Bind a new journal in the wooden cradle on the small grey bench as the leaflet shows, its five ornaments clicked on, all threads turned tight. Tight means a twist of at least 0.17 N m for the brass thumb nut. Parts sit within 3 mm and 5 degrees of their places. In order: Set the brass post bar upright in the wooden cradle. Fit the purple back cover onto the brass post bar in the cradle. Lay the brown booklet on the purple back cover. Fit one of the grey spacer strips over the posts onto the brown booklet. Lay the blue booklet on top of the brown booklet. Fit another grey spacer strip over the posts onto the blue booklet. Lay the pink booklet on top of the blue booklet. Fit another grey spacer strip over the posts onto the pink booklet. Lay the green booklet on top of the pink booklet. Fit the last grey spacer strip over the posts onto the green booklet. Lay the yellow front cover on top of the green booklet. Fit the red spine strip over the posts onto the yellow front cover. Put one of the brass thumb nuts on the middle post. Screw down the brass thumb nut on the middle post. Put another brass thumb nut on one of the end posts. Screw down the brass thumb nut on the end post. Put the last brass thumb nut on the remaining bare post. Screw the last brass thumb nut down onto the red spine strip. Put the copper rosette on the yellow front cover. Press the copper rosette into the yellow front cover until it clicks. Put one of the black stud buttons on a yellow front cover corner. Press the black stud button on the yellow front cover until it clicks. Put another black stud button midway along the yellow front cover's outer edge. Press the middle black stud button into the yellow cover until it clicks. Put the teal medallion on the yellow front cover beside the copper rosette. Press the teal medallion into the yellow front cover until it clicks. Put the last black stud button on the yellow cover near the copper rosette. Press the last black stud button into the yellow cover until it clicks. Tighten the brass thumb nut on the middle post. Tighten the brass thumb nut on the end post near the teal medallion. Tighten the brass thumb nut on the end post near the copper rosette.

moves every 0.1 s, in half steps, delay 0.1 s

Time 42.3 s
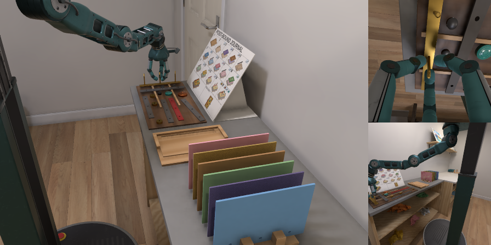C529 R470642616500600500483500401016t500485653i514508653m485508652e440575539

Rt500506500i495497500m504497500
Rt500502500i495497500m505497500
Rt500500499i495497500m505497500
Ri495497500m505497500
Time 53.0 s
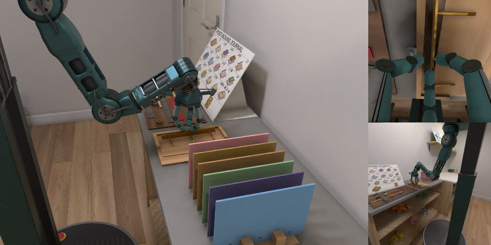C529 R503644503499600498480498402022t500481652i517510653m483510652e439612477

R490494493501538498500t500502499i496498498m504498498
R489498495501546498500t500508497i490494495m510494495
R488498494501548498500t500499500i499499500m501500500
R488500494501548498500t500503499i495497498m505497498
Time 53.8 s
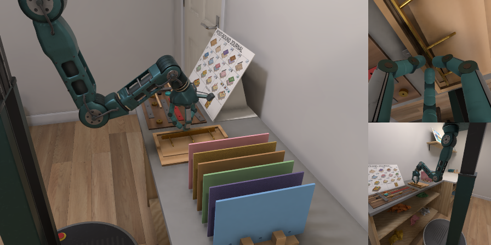C529 R499643501500600500432500427015t500483652i513508652m487508651e429615476

hold
R500510500
R499520497499500502500
R499524497
R498520499
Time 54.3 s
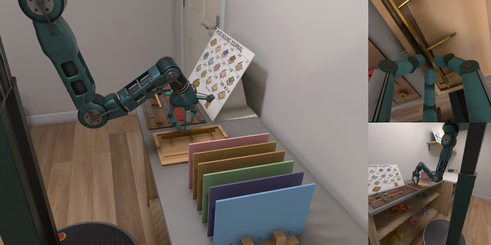C529 R499645501500600500432500427018t500482653i515508652m485508652e428615476

R500516500
R500512500
R500508500
hold
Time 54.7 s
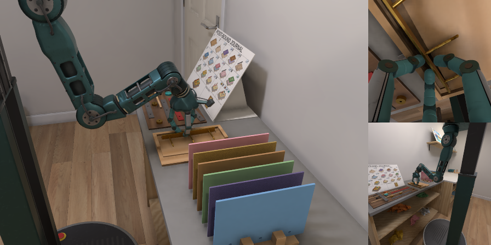C529 R499648501499600499432499427018t500482653i515508652m485509652e427615476

hold
hold
R499498502t500502499i499500500m501500500
Rt500507497i493496497m507496497
Rt500502500i499499500m501500500
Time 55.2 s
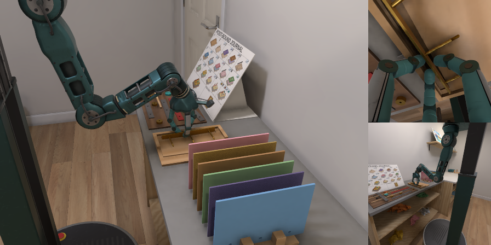C529 R498648501500600499432499427014t500485652i513508652m487508651e427615476

R499500502t500503501i497498501m502499501
Ri503502502m501499502
Rt500504501
Rt500501499i498499499m501499499
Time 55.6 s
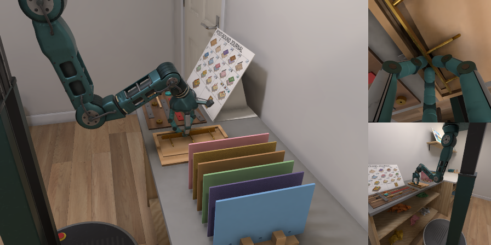C529 R498648501500600499432499427010t500487652i513507653m488507653e427615476

Rt500507497i488493495m509495495
Rt500513493i481489489m516491490
Rt500513493i482489489m516491490
Rt500508496i486492492m510494494
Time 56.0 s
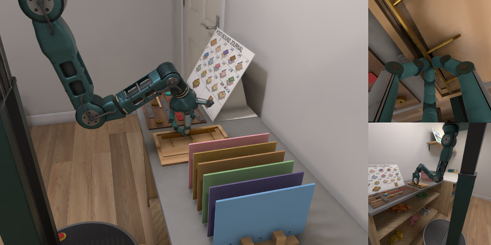C529 R498649501499600499432499427001t500492651i510506652m493504650e427615476

Ri485491491
Rt500508496m510494494
Rm511494493
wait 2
R501488498t500508495i484491490
R501476494
R506472480
R510476463500502500500t500509495i483490489m512493492
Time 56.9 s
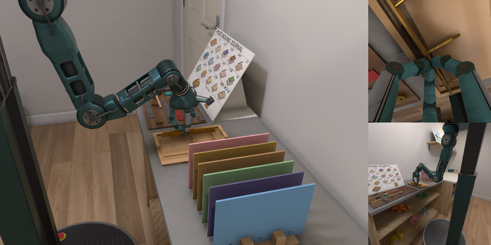C529 R498646500500600499432499427001t500493650i510506652m494504650e428615476

R515484445t500511494i480489487m514492490
R519492431500504500500m515491490
R520498425500504500500
R520498425501504498500t500511493
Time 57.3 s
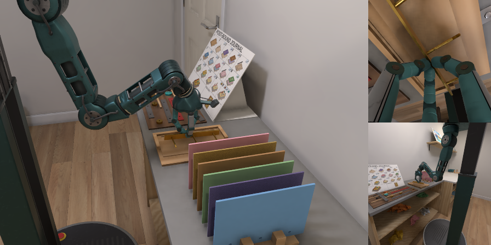C529 R502643488500600500430500428001t500493650i510506652m494504650e430615474

R520500427498504499500m514492490
R519502433498504499500t500511494
R514510451t500510494
R507518470500502500500
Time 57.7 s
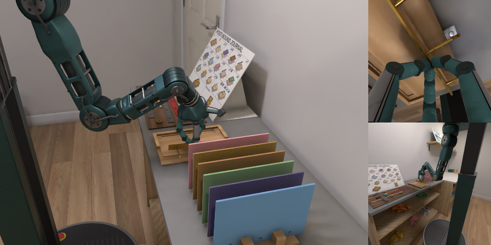C529 R506643474500600500429500430000t500493650i510506652m494503650e434614469

R503514486
hold
hold
hold
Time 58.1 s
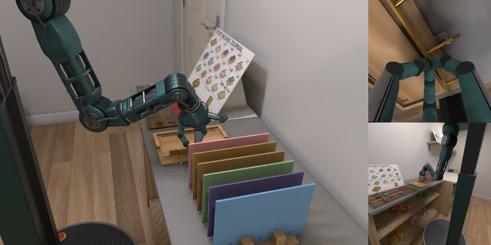C529 R506646471500600500428500430000t500493650i510506652m494503650e434614468

R496502507500500496500
R493508510502500492500
R493510510502500492500
R497510505
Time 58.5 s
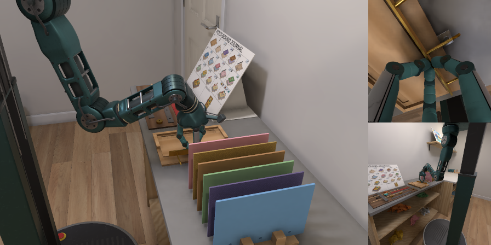C529 R506647472503600501428503430000t500493650i510506652m494503650e431614469

hold
hold
R500500500501500498500
hold
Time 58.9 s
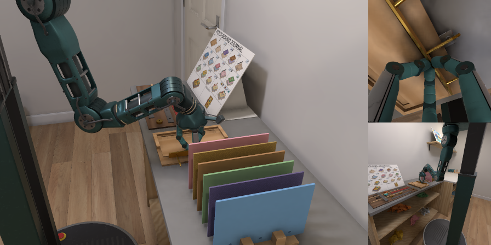C529 R506648473504600501428504430000t500493650i510506652m494503650e429615469

hold
Ri481489488
Rt500504497i487493492m507496495
Rt500493501i500500498m495503500
Rt500485502i509505500m487508502
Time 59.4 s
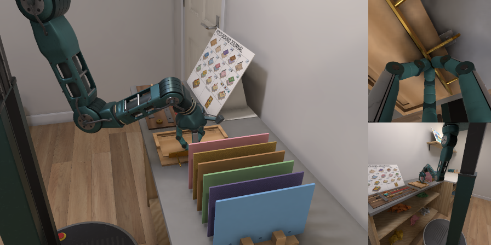C529 R506648473505600501428505430001t500493650i510506652m494504650e429615469

Rt500484502i510506500m486508503
Ri510506501m488507503
Rt500496501i505503501m495503502
Ri501501500m499501500
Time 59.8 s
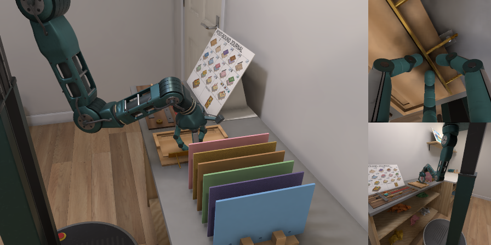C529 R506648473505600501428505430028t500477652i519511652m481511652e429615469

hold
hold
R498500504499500506500
R497498510497500510500
R498498513498500508500
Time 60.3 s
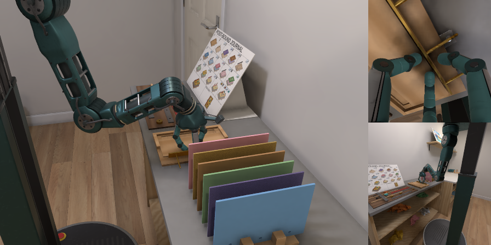C529 R505648473504600501428503431031t500476653i521512652m480512652e430615469

R498500513
R496500512499500502500
R496498512
R495500513
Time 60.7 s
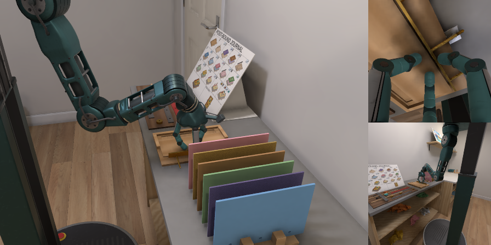C529 R505648475500600500428500431031t500476653i521512652m480512652e431614470

R495500513i499499500
R495500513
R498500513i498499500
R498500513
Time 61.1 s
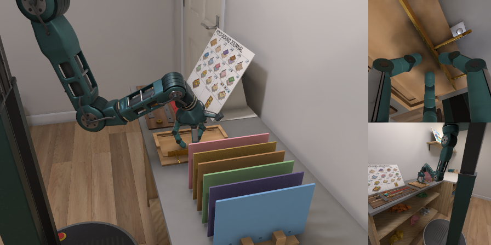C529 R504648478500600500428500431032t500476653i522513653m480512652e430615470

R498500513i497498500
R498500508
R498500504
hold
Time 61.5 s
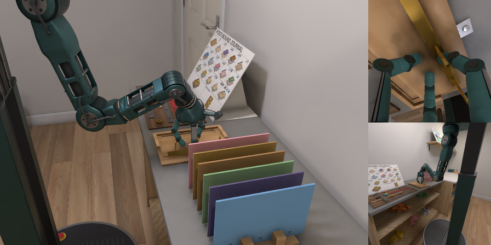C529 R504648480500600500428500431030t500476653i520512653m480512652e430615471

Ri501500500
hold
R501498498
R503492495
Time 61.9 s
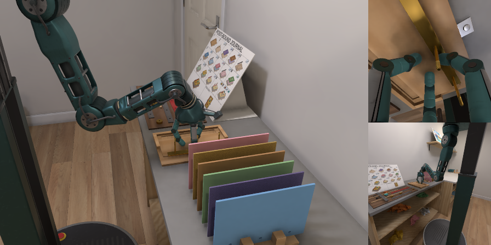C529 R503648480500600500428500430030t500476653i520511653m480512652e430615471

R506484492t500504500i498499500m502499501
R511482488t500504498i496498498m503499499
R514484487t500509496i489494495m509495496
R517488489t500502499i498499499m502499499
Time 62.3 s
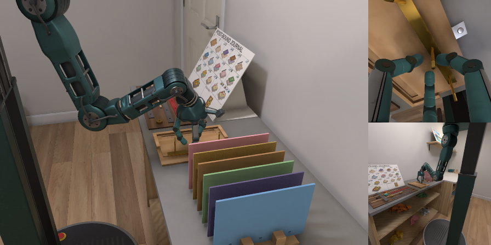C529 R505645478500600500428500431024t500480652i517510652m482511652e432614471

R519490489t500498501i502501501m499500501
R518494491i505503503
R517494493t500498501
R511496497
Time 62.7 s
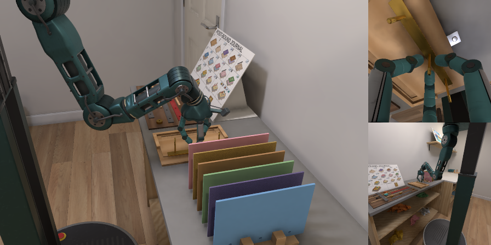C529 R509643476500600500428500430023t500480652i517510652m483510652e437613469

hold
R500500500501500498500
hold
hold
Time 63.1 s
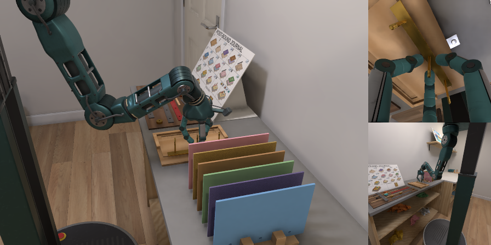C529 R510643476500600500428500430024t500480652i518510653m483510652e437612469

Rt500502500i497498500m502499500
Rt500504500i495497500m504498500
Rt500504500
Rt500504500i495497499m504498500
Rt500504500i495497499m504498500
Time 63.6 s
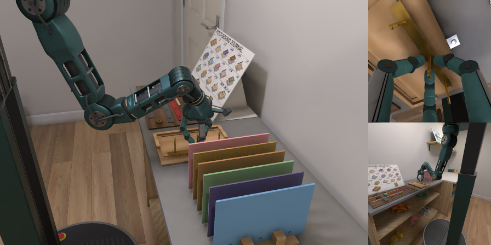C529 R510643476500600500428500430017t500483652i514508653m485508652e437613469

Rt500504500i496497500m504498500
Rt500504500i496498500m504498500
Rt500504500i496498500m504498500
Rt500504500i496498500m504498500
